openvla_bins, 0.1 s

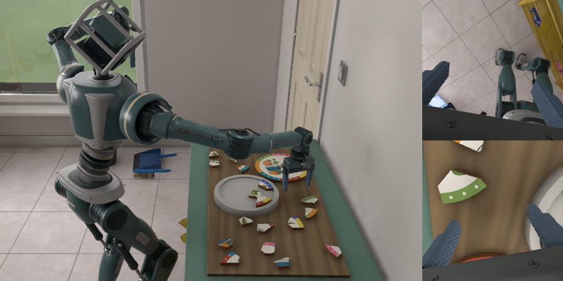R 327 171 1743, -1 89 46, -94 15 -32, 89. L -385 -352 2020, -1 89 46, 71 33 -62, 110. Base. Camera 1033, 1 -89 -47

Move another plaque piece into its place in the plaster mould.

138 132 124 128 135 131 205 128 128 128 128 128 128 255 128 128 128
